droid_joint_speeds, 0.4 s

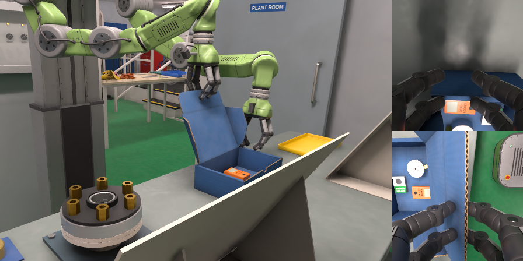R joints -30 23 56 39 112 156 -39, 547 61 1119, 5 0 -100, -100 -1 -5, 2, tips 19 -9 145, 18 9 145, -18 9 145, -18 -8 144. L joints 2 44 12 38 150 115 -38, 664 185 962, 1 -15 -99, 100 3 1, 30, tips 18 23 146, 18 -23 147, -18 -23 146, -18 24 146. Torso joints 824. Base. Camera 1106 -683 1269, -59 76 -27, 78 62 5

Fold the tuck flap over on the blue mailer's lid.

[0.16, 0.99, -0.81, -0.76, 0.33, -0.04, -0.02, 0.98, 0.000, -0.004, 0.001, 0.000, 0.006, 0.001, 0.000, 0.004, 0.001, 0.000, -0.007, 0.002, 0.00, 0.02, -0.07, 0.07, -0.02, 0.03, -0.01, 0.76, 0.000, 0.000, 0.000, 0.000, 0.000, 0.000, 0.000, 0.000, 0.003, 0.000, -0.002, 0.002, -0.001, 0.000, 0.000, 0.000]
